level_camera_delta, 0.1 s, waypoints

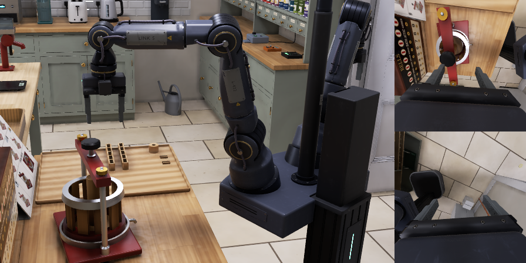R 638 538 2044, 0 100 0, 73 0 68, 110. L -238 476 1332, -1 100 -1, 97 1 24, 75. Base. Camera 1704, 1 36 93, 100 -3 0

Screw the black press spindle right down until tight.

R500500500500500500500 L548491512500503500500 B500500500
